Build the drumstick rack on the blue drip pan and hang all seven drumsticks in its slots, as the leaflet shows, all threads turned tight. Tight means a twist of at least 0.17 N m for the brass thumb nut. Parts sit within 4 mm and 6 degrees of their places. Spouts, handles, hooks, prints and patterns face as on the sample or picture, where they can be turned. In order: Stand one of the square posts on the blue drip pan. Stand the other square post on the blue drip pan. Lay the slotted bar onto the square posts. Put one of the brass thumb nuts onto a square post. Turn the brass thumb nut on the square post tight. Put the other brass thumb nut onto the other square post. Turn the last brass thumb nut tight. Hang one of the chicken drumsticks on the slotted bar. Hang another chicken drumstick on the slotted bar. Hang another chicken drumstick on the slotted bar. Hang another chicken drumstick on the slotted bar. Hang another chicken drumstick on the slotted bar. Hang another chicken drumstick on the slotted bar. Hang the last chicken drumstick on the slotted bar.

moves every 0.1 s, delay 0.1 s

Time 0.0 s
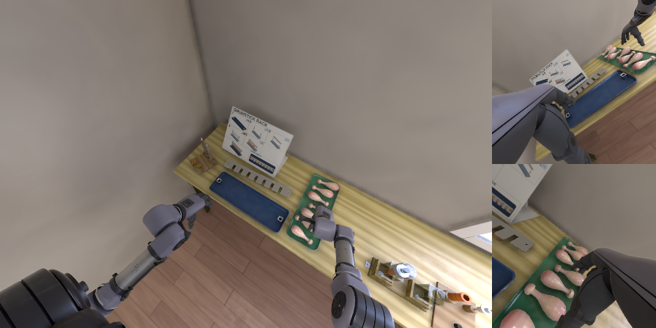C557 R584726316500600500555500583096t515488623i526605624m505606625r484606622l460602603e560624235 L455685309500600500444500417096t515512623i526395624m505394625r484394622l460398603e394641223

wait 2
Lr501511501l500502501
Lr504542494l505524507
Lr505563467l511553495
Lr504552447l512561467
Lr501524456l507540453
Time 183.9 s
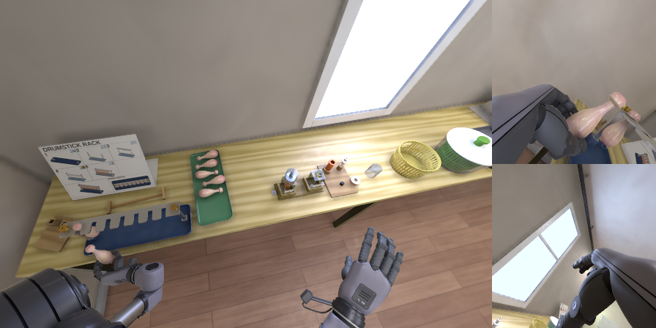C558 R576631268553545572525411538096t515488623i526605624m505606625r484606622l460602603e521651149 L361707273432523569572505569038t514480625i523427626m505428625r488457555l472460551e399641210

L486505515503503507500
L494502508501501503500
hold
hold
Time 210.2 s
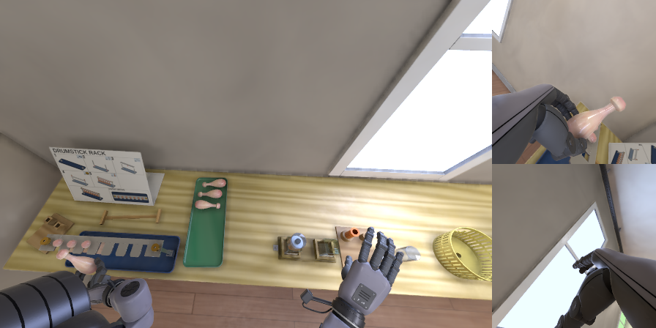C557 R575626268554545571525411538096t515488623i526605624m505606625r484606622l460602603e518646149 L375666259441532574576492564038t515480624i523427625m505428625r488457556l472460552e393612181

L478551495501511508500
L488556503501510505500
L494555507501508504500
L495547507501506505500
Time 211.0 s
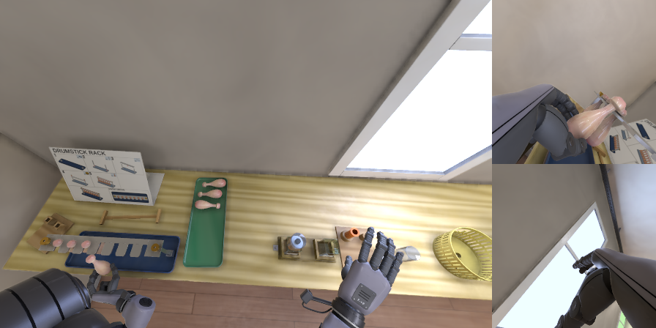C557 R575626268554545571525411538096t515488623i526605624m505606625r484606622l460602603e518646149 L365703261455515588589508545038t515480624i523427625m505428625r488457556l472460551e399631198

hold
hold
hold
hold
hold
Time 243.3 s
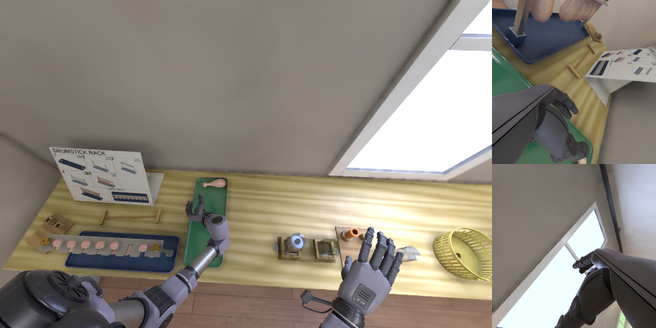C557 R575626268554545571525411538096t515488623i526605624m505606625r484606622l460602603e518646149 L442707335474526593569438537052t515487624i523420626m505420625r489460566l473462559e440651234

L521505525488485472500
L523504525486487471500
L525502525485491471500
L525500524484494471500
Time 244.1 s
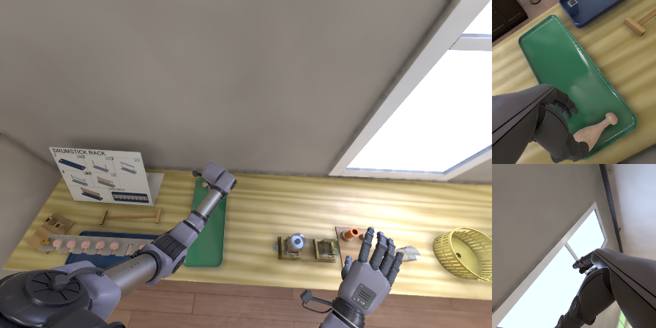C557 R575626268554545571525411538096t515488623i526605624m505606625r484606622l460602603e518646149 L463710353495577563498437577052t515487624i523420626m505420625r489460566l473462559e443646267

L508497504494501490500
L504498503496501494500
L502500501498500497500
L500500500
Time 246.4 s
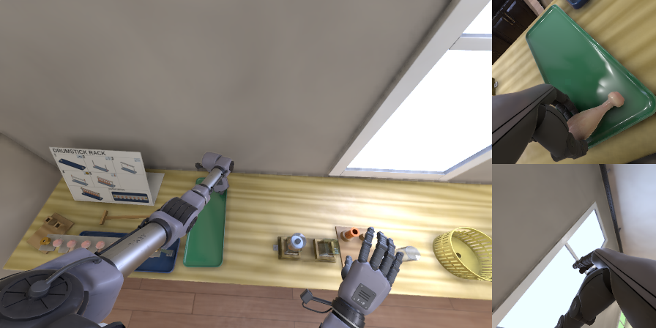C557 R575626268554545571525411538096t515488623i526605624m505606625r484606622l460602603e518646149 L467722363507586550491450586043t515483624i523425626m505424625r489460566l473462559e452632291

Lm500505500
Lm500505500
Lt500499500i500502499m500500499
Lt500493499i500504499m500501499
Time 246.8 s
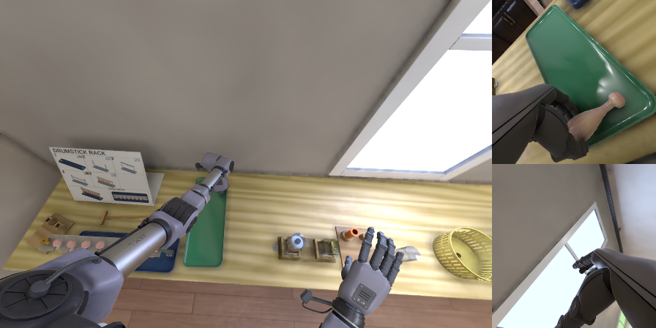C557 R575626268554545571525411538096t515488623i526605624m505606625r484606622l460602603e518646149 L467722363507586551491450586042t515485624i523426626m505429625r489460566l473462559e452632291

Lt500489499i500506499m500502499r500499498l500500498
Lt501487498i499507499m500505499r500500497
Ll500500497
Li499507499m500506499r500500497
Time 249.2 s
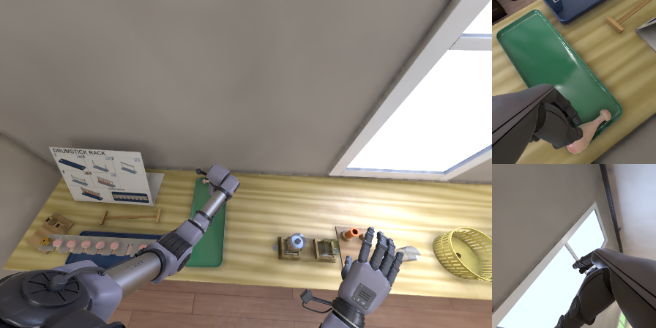C557 R575626268554545571525411538096t515488623i526605624m505606625r484606622l460602603e518646149 L461711358490570571514430570001t515462624i521445626m505448625r489460566l473462560e447645268

L502499501496499494500t500506500i501492500m500490500
L504497501493499490500t500510500i501488500m500487500
L505495502491500488500t500511500i501488500m500488500
L506495501490500488500t500512500i501488500m500488500
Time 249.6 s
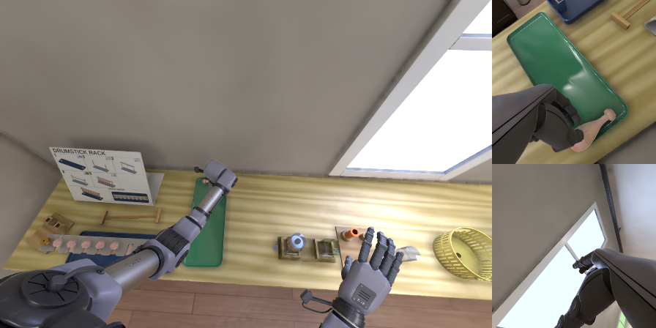C557 R575626268554545571525411538096t515488623i526605624m505606625r484606622l460602603e518646149 L462711358497575566507435575016t515469624i522437626m505437625r489460566l473462560e445645271

L505496501491500488500t500512500i501489500m500489500
L504498501493500489500t500512500i501489500m500489500
L502499500496500494500t500509500i501492500m500492500
L500499500498500498500
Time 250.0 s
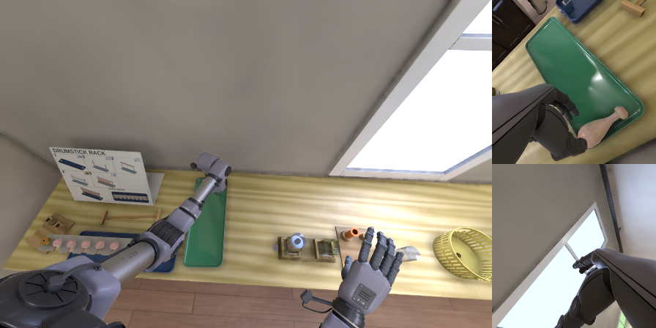C557 R575626268554545571525411538096t515488623i526605624m505606625r484606622l460602603e518646149 L464710358509582556497444582044t515483624i523424626m505423625r489460566l473462560e441642276

hold
hold
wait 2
L500501500
L501501500
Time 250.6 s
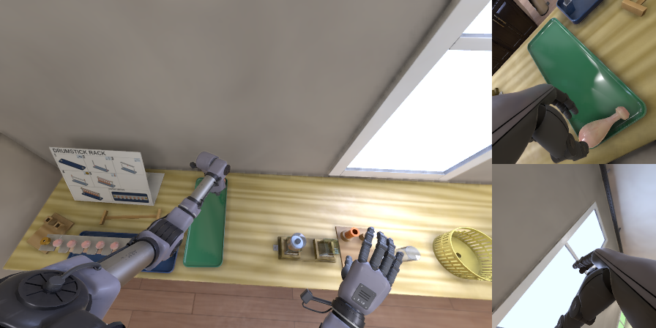C557 R575626268554545571525411538096t515488623i526605624m505606625r484606622l460602603e518646149 L464710358510583556496444583051t515486624i523421626m505420625r489460566l473462560e440642277

hold
hold
hold
L501507508497501500500
L502515515495501500500
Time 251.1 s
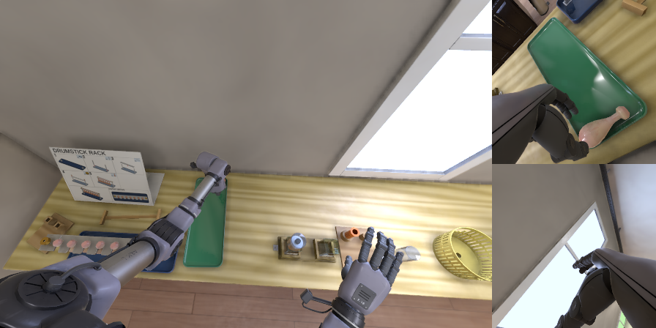C557 R575626268554545571525411538096t515488623i526605624m505606625r484606622l460602603e518646149 L465710358510583556496444583051t515486624i523421626m505420625r489460566l473462560e441642277

L503517518496500500500
L502518514497500500500
L502517510
L502514508
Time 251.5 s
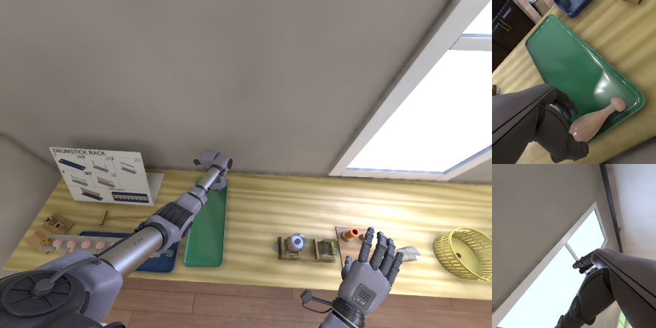C557 R575626268554545571525411538096t515488623i526605624m505606625r484606622l460602603e518646149 L466717364510586550497450586051t515486624i523421626m505420625r489460566l473462560e449633290

L501509504
hold
hold
hold
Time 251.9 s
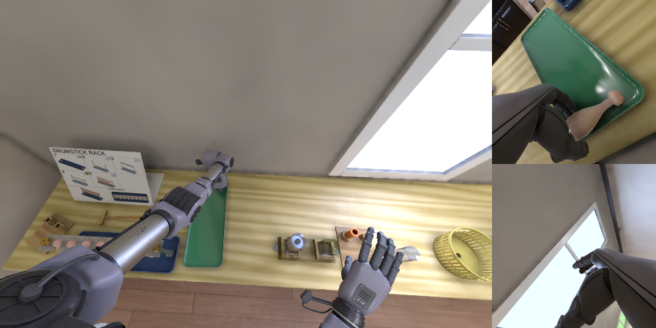C557 R575626268554545571525411538096t515488623i526605624m505606625r484606622l460602603e518646149 L466721367511586550497450586051t515486624i523420626m505420625r489460566l473462560e455626296

Lt500497500i500502500m500502500
Lt500493500i500505500m500505500
Lt500494500m500505500
Lt500495500i499505500m500505500
Lt500501500i500501500m500505500
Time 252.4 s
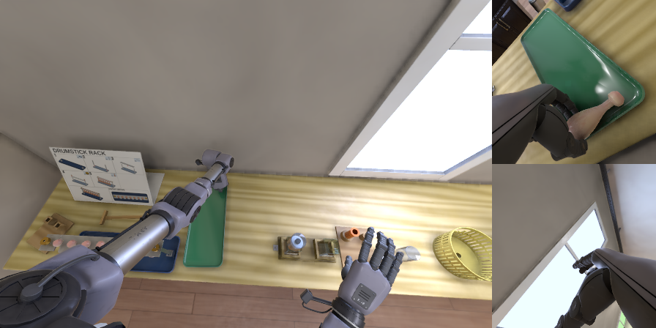C557 R575626268554545571525411538096t515488623i526605624m505606625r484606622l460602603e518646149 L466721367510586550497450586043t515482624i523424626m505424625r489460566l473462560e455626296

Lm500505500
Lt500497499i500503499m500501499
Lt501491499i500505499m500501499r500500499l500500498
Lt501486498i500506499m500503499r500500497
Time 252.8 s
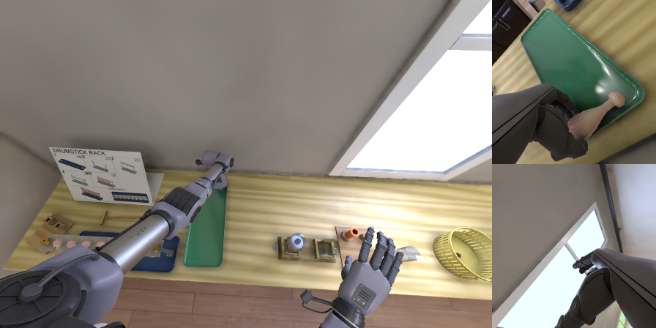C557 R575626268554545571525411538096t515488623i526605624m505606625r484606622l460602603e518646149 L466721367510586550497450586042t515483624i523425626m505428626r489460566l473462560e455626296

Lm500504499l500500497
Li499507499m500505499r500500497
Lr500500497l500500498
Ll500500498
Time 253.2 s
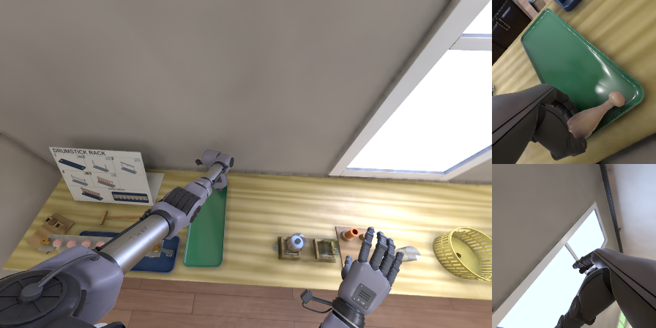C557 R575626268554545571525411538096t515488623i526605624m505606625r484606622l460602603e518646149 L466721367510586550497450586039t515480624i523426625m505427625r489460563l473462557e455626296

Lr500500497l500500498
hold
Lr500499497l500499498
L500498500
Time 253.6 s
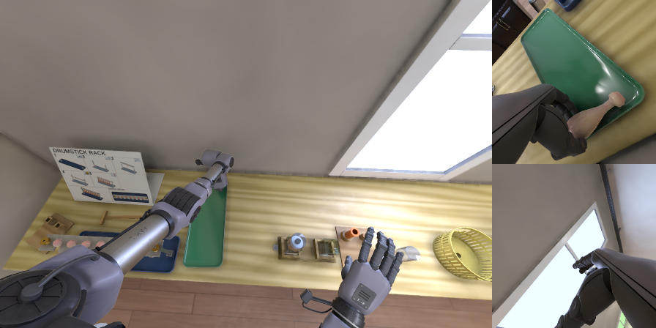C557 R575626268554545571525411538096t515488623i526605624m505606625r484606622l460602603e518646149 L466721367510586550497450586038t515480624i523426625m505428625r489460559l473462555e455626296

L500488500
L499477500501501501500r500499498l500499498
L495476494506503508500t500490498i499507499m500505499
L492482488513504516500t500499500i500502500r500499499
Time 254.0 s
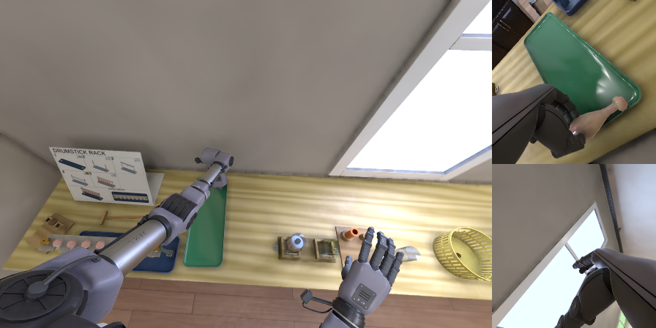C557 R575626268554545571525411538096t515488623i526605624m505606625r484606622l460602603e518646149 L466716367510586551498449586026t516472623i523431625m505431624r488459557l473461553e451631292

L490495481518506520500t500499500i500502500r500500501l500499500
L491503484517506518500t499507502i500497501m500498501r500501504l500501503
L495503492510503510500t499503502i500500501m500501501r500502510l501502508
L499500499t500500501i500502501m500503501
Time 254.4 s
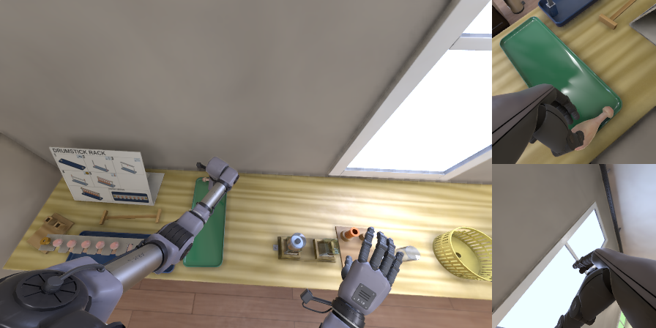C557 R575627268554545571525411538096t515488623i526605624m505606625r484606622l460602603e518646149 L461712361495573568519434573022t515470623i522433625m505433624r488458557l472460552e448643273

Lt500496500i500504500
Lt500495500i499505500m500505500
L500500500t500496500i499506500m500505500
Lt500496500m500505500
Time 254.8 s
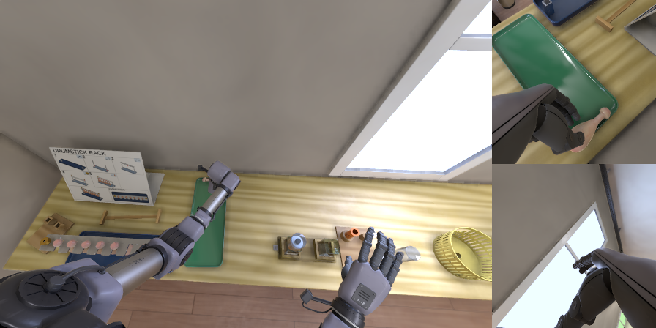C557 R575626268554545571525411538096t515488623i526605624m505606625r484606622l460602603e518646149 L461712361493571570521432570017t515469624i522436625m505437625r489460566l473463559e449644272

Lt500496500i499506500m500505500
Lt500496500i499506500m500505500
Lt500496500i499506500m500505500
Lt500496500i499506500m500505500
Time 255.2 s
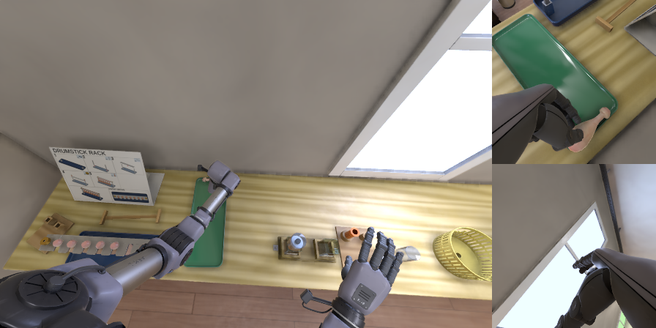C557 R575626268554545571525411538096t515488623i526605624m505606625r484606622l460602603e518646149 L461711361493571570521432570007t515465624i521443626m505443625r489460566l473463559e449644272

L500500499t500496500i500505499m500505500
L500500497t500496500 B502501500
L501500494t500496500 B504502501
L501500493t500497499i500503499m500502499 B507504501
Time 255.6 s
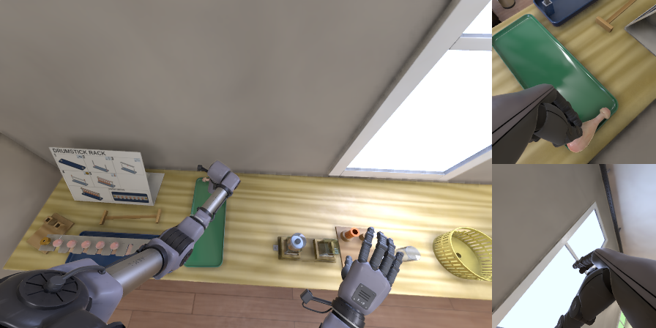C557 R575626268554545571525411538096t515488623i526605624m505606625r484606622l460602603e518646150 L461712360493571570521432570000t515461624i521449625m505449625r489460566l473463559e449644271

L501500491t501493497i500505498m500504498r500500498l500500498 B509506501
L501500489t501495498i500504499m500503499r500500497l500500497 B511507501
L501500487500501500500t500496499r500500497 B512507502
L501500487r500500497l500500498 B512506502
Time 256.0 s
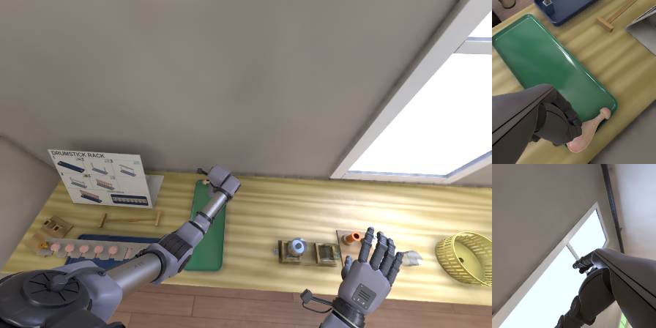C557 R577628269554545571525411538096t515488623i526605624m505606625r484606622l460602603e520648150 L464713357493571570521432570000t515459624i521449625m505451625r489460564l473463558e450647268

L501500487i500503499m500501499l500499498 B511506502
L501500488t501496499r500499498 B510506501
L500500490 B509506501
L500500492 B507505501
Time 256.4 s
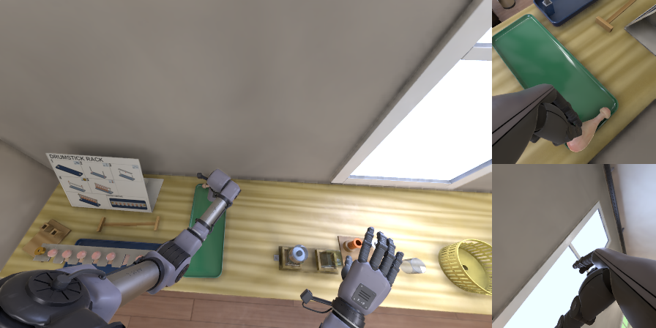C557 R575632271553545571525411538096t515488623i526605624m505606625r484606622l460602603e519652151 L461717352493571570521432570000t515460624i521449625m505451625r489460561l473462555e447653263

L501500495 B505503501
L501501497
hold
hold
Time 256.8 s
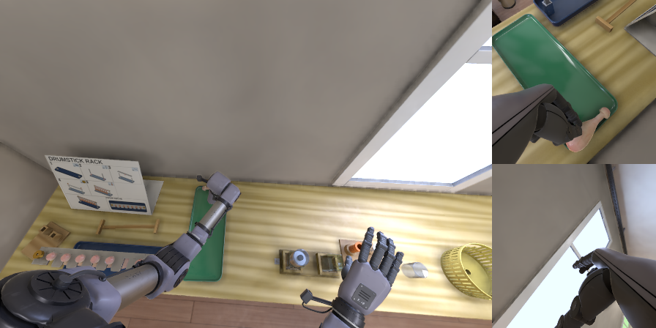C559 R572632271554545571525411538096t515488623i526605624m505606625r484606622l460602603e515652152 L459717350494571570522432570000t515460624i521449625m505451625r488459561l473462555e443654262

hold
hold
L501499501495499495500t500498499i500501500m500499500
L503497502490498490500t500509501i501490502m500488502r500501502l500500502
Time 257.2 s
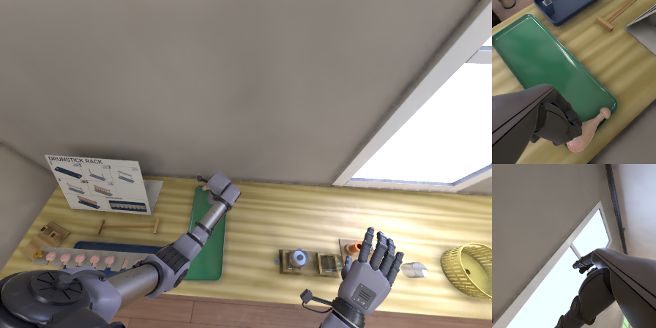C559 R572632271554545571525411538096t515488623i526605624m505606625r484606622l460602603e515652152 L459718350494571570522432570000t515460624i521449625m505451625r488459561l473462555e443654262

L504495504488499488500t500521500i502477501m500475501r500501504l500501504
L504496503488500487500t500526500i502474500m500473500r500501505l500501504
L503497502488500487500m500481499
L502497503489499489500i501490499
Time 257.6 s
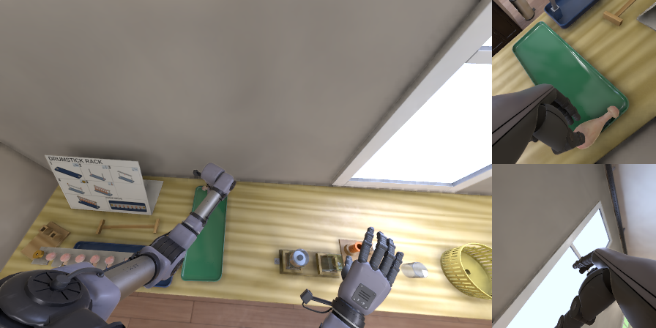C559 R572632271554545571525411538096t515488623i526605624m505606625r484606622l460602603e515652152 L461717351505582558510442581032t515476625i522430627m505429626r489460564l473462558e439652269

L501498502493500493500t500503500m500497500
hold
hold
hold
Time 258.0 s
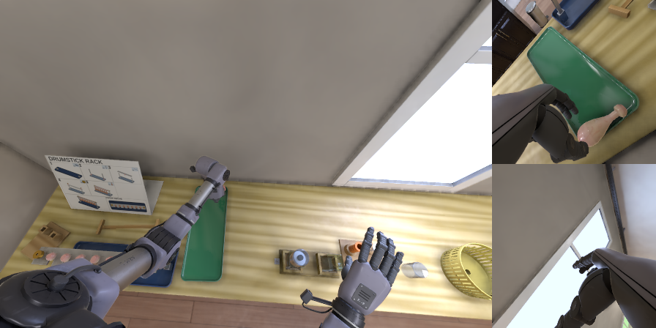C559 R572632271554545571525411538096t515488623i526605624m505606625r484606622l460602603e515652152 L462716351514586549504450587051t515486624i523420626m505421625r489460566l473463559e436650274

L502509505500499500500
L503518509500498500500
L504519511
L503518510
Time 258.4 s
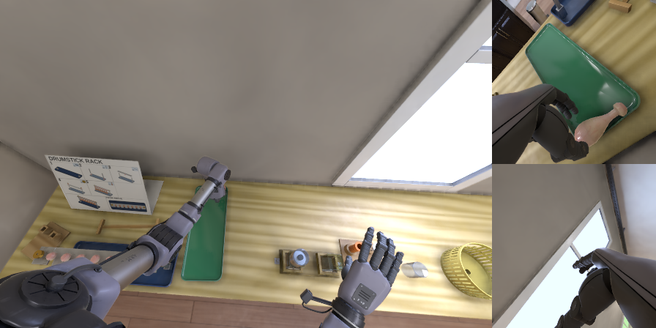C559 R572632271554545571525411538096t515488623i526605624m505606625r484606622l460602603e515652152 L463720353514586549503450587051t515486625i523420626m505421625r489460566l473463559e438649277

L503517509
L503514508
L502508505
hold
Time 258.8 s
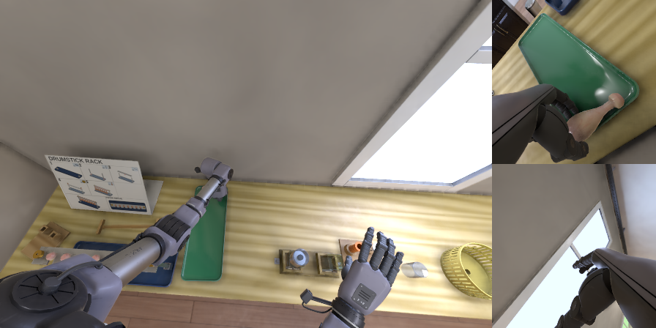C559 R572632271554545571525411538096t515488623i526605624m505606625r484606622l460602603e515652152 L464727357514586549502450587050t515486625i523422626m505421625r489460566l473463559e444645283

hold
Lt500497500i500501500m500502500
L500502500t500494500i500505500m500505500
Lt500494500
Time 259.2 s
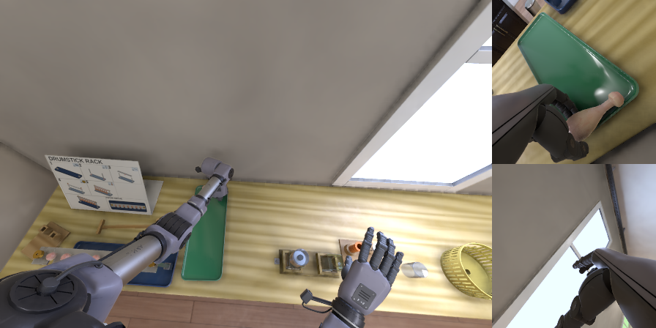C559 R572632271554545571525411538096t515488623i526605624m505606625r484606622l460602603e515652152 L464728358514586549502450587049t515486625i523423625m505421625r489460566l473463559e444645284

Lt500495500i500499500m500505500
Lt501500500i500498500m500505500
Lm500505500
Lt500497499i500501500m500501500
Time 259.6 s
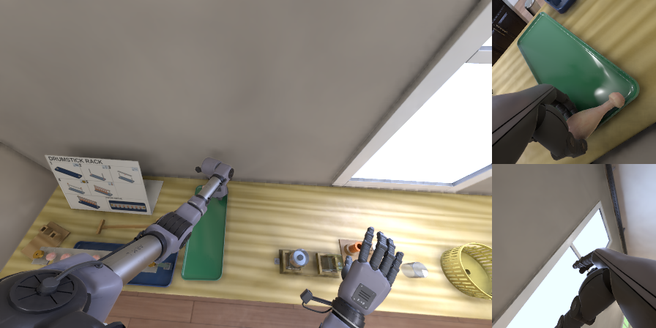C559 R572632271554545571525411538096t515488623i526605624m505606625r484606622l460602603e515652152 L464728358514586549502450587042t515482625i523425625m505426625r489460566l473463559e444645284

Lt500491499i500503500m500501499r500500499l500500499
Lt500487498i500505500m500503499r500500497l500500497
Lt501487498i500506499m500504498
L500501500i500507499m500506499r500500497
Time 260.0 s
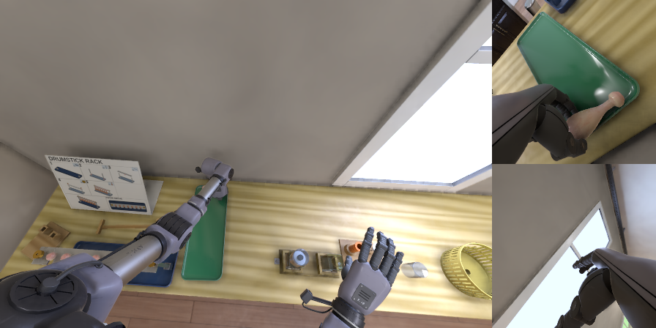C559 R572632271554545571525411538096t515488623i526605624m505606625r484606622l460602603e515652152 L464728358514586549502450587039t514481624i523426626m505427625r489460564l473463557e444645284

Lt501488498r500500497l500500498
L500501500l500500498
Lr500500497l500500498
Lr500499497l500499498
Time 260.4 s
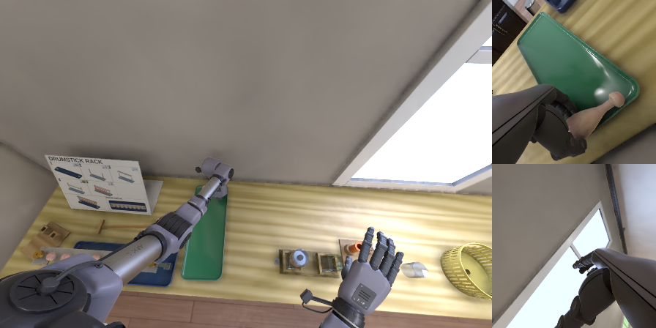C559 R572632271554545571525411538096t515488623i526605624m505606625r484606622l460602603e515652152 L464728358514586549502450587038t514481624i523426625m505428625r489460561l473463555e444645284

hold
hold
L500489500m500505498r500499498l500499498
L498476499500499501500
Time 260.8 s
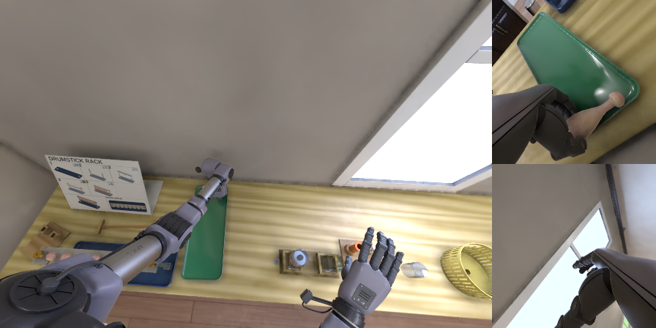C559 R572632271554545571525411538096t515488623i526605624m505606625r484606622l460602603e515652152 L464728358514586549502450587038t514481624i523427625m505428625r488459558l473462553e444645284

L490465494502500507500
L481460487505500514500r500499499l500499499
L472466476507498520500
L464472469509496525500
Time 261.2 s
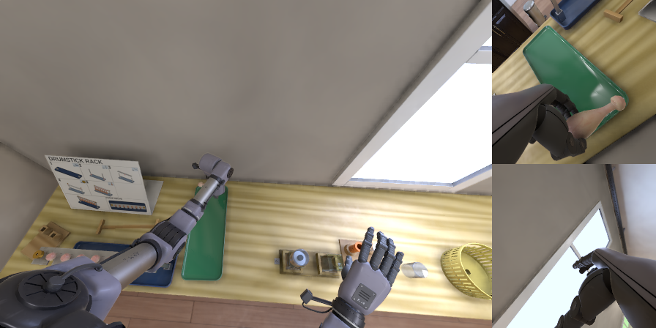C559 R572632271554545571525411538096t515488623i526605624m505606625r484606622l460602603e516652152 L458712354501585553509447584038t514480624i523426625m505428625r488458556l472460551e438651272

L462475466510495525500
L462475465510493524500
L462474463510492523500
L464474462510492521500
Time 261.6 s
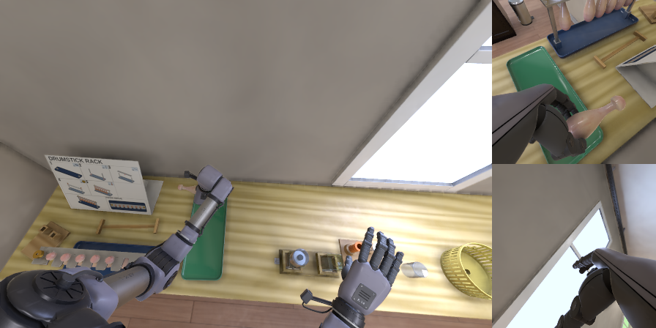C559 R572632271554545571525411538096t515488623i526605624m505606625r484606622l460602603e515652152 L442702341472573562521441578038t514480624i523426625m505428625r488457556l472460551e435655258

L465474463510492521500
L465474463510493521500
L466473461510493521500
L467473461509494521500
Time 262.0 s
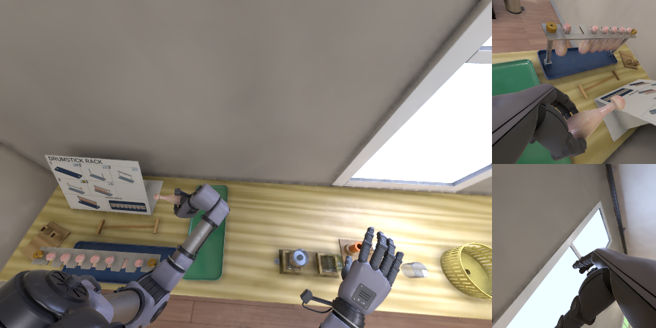C559 R572632271554545571525411538096t515488623i526605624m505606625r484606622l460602603e515652152 L426689325446550567532438572038t514480624i523426625m505427625r488457556l472460551e431657241

L468472461509495522500
L469471462508496522500
L470471460507498522500
L471473459506499523500
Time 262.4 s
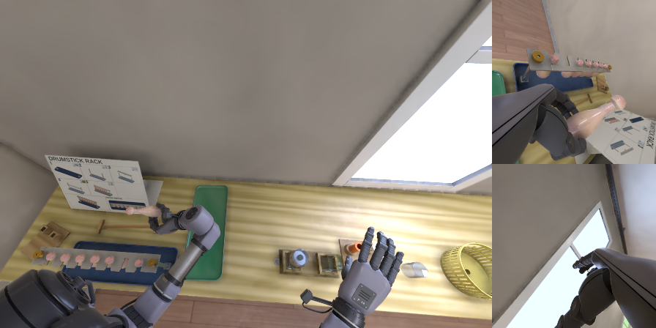C559 R572632271554545571525411538096t515488623i526605624m505606625r484606622l460602603e515652152 L411675307429521568546441566038t514480624i523426625m505427625r488457556l472460551e424655224

L471476457504501525500
L471478454501503528500
L472484453498507529500
L473492450495510530500
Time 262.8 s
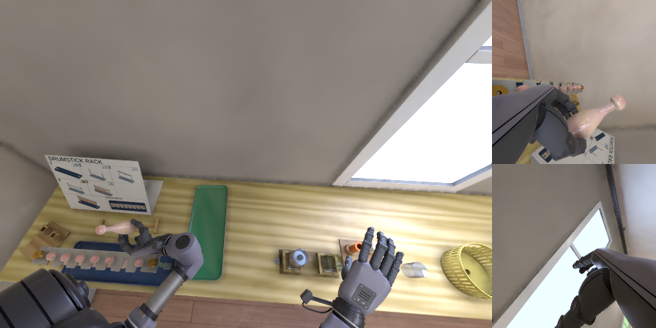C559 R572632271554545571525411538096t515488623i526605624m505606625r484606622l460602603e516652152 L397662286431487571570462561038t514480624i523426625m505427625r488457556l472460551e409643202

L474504449491513529500
L477515451488515526500
L480526453485517521500
L483535456484518515500t503488499
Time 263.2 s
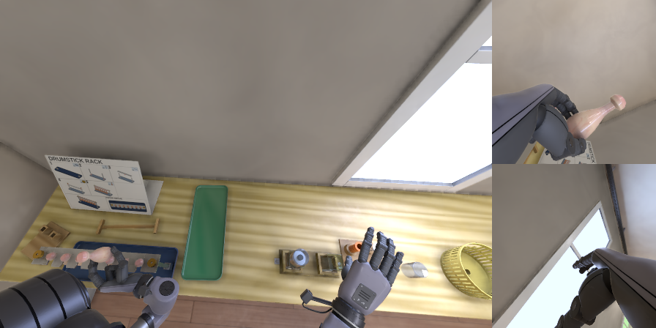C559 R572632271554545571525411538096t515488623i526605624m505606625r484606622l460602603e516652152 L388664267453474584587499549038t514480624i523426625m505427625r488457556l472460551e400631190

L487541460483518507500
L492545466483516501500
L499549476483515495500
L505550486485515490500
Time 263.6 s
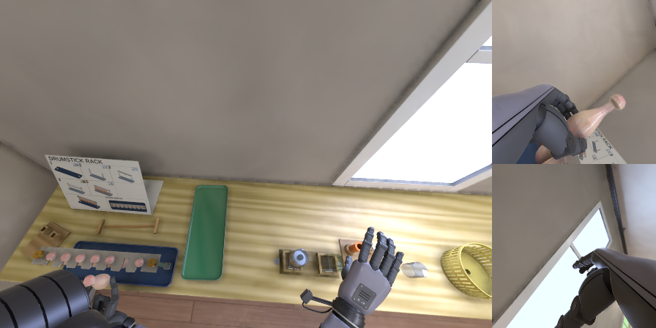C559 R572632271554545571525411538096t515488623i526605624m505606625r484606622l460602603e515652152 L383682250481492598596520521038t515480625i523426625m505428625r488457556l472460551e397624184

L509546496487513488500
L510537503490509489500
L508528505493506492500
L505519505495504494500
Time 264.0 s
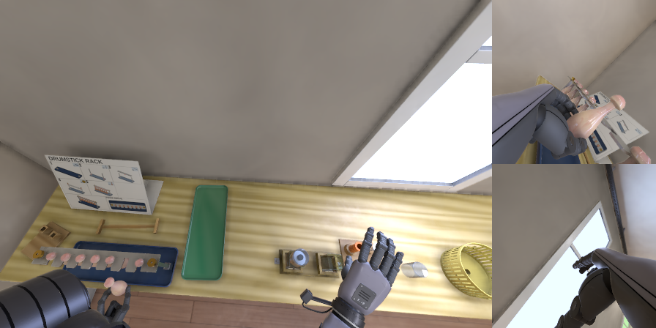C559 R572632271554545571525411538096t515488623i526605624m505606625r484606622l460602603e515652152 L387703247500512599600507499038t515480625i523426625m505428625r488457556l472460551e399627186

L503511504496503496500
L502506502498502498500
L501503501499501499500
L500502501
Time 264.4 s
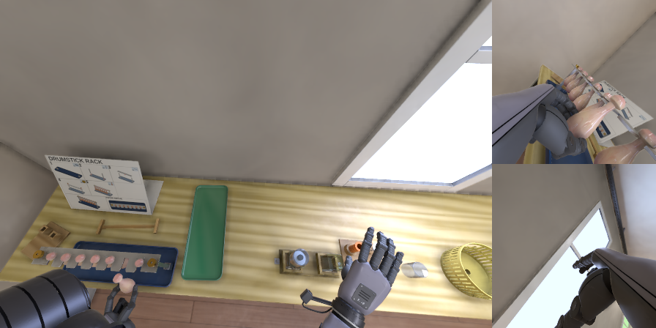C559 R572632271554545571525411538096t515488623i526605624m505606625r484606622l460602603e515652152 L389709248506517598600501494038t515480625i523426625m505428625r488457556l472460551e399629187

hold
hold
hold
L500499508502500500500
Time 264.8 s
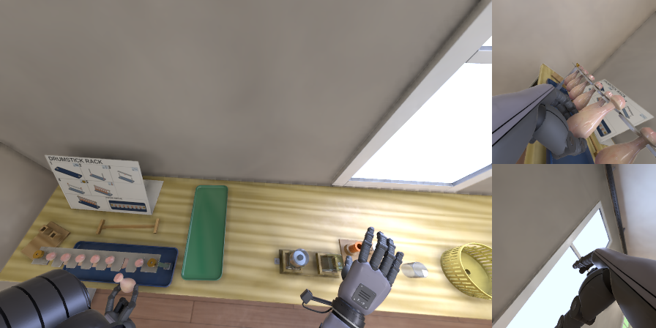C559 R572632271554545571525411538096t515488623i526605624m505606625r484606622l460602603e515652152 L389710249506517598600500494038t515480625i523426625m505428625r488457556l472460551e399629188

L499499516503500500500t501488498
L500499520
L500499519
L501500517
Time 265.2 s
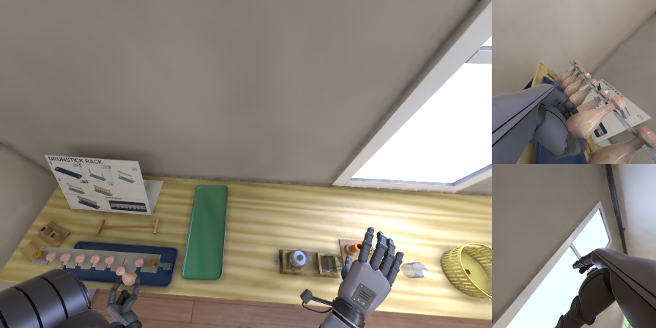C559 R572632271554545571525411538096t515488623i526605624m505606625r484606622l460602603e515652152 L389709256506515599600500494038t514480625i523426625m505428625r488457556l472460551e398631191

L501500517
L501501515502500500500
L500503511
L501505508502500500500
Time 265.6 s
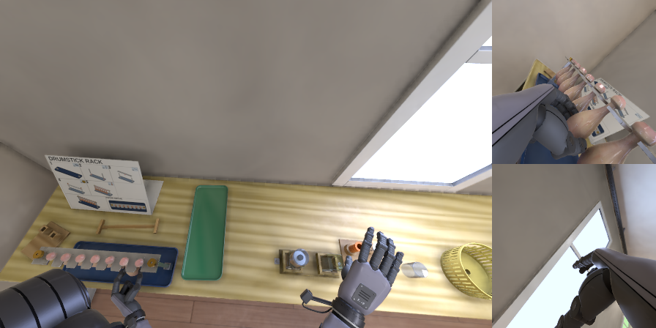C559 R572632271554545571525411538096t515488623i526605624m505606625r484606622l460602603e515652152 L390710263506513599600500494038t514480625i523426625m505428625r488457556l472460551e397633194

L501505507502500500500
hold
hold
hold
